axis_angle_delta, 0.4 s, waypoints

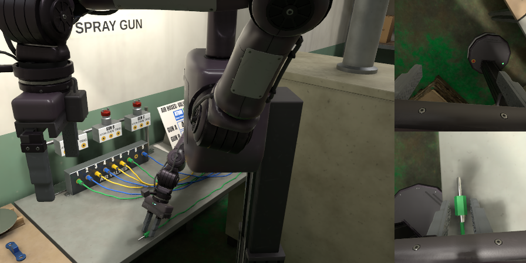R 258 -162 20, 35 36 -87, 71 -70 0, 28. L 331 391 604, 0 0 -100, 0 -100 0, 110. Base. Camera 170 815 846, -8 -91 -40, -100 7 3

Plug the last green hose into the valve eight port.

right position: 0.1 0.1 -0.4; rotation: -0.06 0.19 0.98 0.5; gripper: 0.0
left position: 0.0 0.0 0.0; rotation: 0.24 -0.97 0.04 0.1
base: 0.0 0.0 0.0
